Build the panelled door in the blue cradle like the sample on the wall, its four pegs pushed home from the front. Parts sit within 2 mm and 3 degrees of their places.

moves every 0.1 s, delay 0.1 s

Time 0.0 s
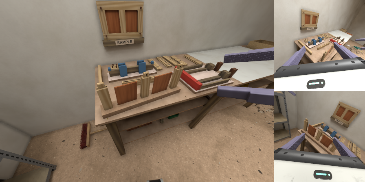C542 R552531299428538559556482581128e623576245 L415514299553529580583463458128e367566229 E494543

hold
R500498500 L500498500
R500492500e500492500 L500492500e500492500
R500484500e499484500 L500484500e501484500
R500477500e500477500 L500478500e500478500
R500474500e503473501 L500474500e498473499
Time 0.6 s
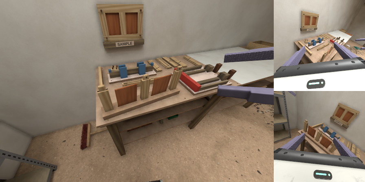C542 R552531299428538559556482581128e623577245 L415514299553529580583463458128e366567229 E494543

R500475500e503474501 L500474500e497473499
R500479500e501478500 L500478500e499478500
R500481500e499482500 L500481500e501482500
R500480500e499481500 L500481500e501481500
R500480500e499481500 L500480500e501481500
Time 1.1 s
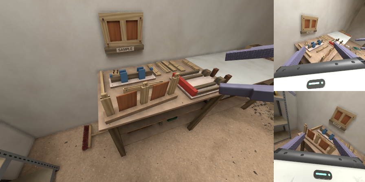C542 R552529299428538559556482581128e624574245 L415512299553529579583463458128e366564229 E494543

R500481500e499481499 L500481500e501481501
R500485500e496486499 L500485500e503486502
R500492500e496493499 L500492500e503493501
hold
hold
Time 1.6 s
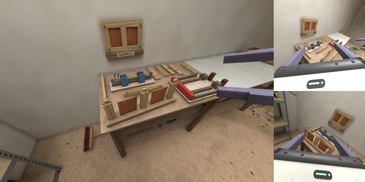C542 R552531299428538559556482581128e622576245 L415514299553529579583463458128e367567229 E494543

hold
hold
R507498505 L490508497497500503460
R515497510 L478518494493499506460
R522496516 L467527491489498508460
R528495520 L459534489486498510500e496495485
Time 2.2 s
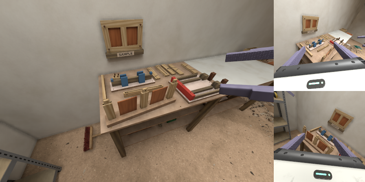C542 R555531301428538559556482581128e623576245 L410518298551535578585465460128e367567228 E494543

R530495521 L455537488485498511460e494491474
R528495519 L454538487484498512460e493486468
R522496515 L454538486484498513460e494485469
R515497511 L453537486484497513500e495484473
R508498506 L453536486485497512500e496483476
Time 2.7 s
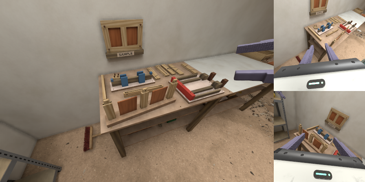C542 R569528311428537558556482581128e624573245 L387538292539564566592474472042e364563215 E494543

L453536486485498512500e497483480
L454535486485498512500e498484483
L457533487486497512500e499487487
L466526489489498510500
L475518492492498507500
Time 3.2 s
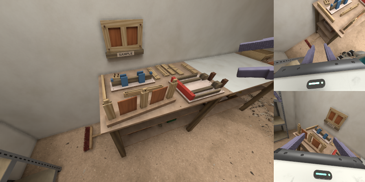C542 R572528313428538559556482581128e625572245 L362557284520586546597488481042e363555205 E494543

L487509496495499504500
L496503499
hold
hold
B500500498
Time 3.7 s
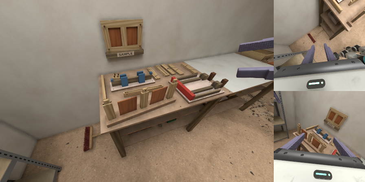C542 R571528313428538559556482581128e625572245 L355562282514591539598493483042e362553205 E494543

B500500492
B500500483
B500500474
L501500501 B500500465
B500500457
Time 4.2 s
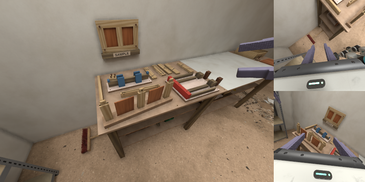C542 R572528313428538559556482581128e625572245 L355562282514591540598493483042e363553205 E494543

R501500500 B500500450
B500500444
B500500437
R500500499 L500500501 B500500431
B500500427
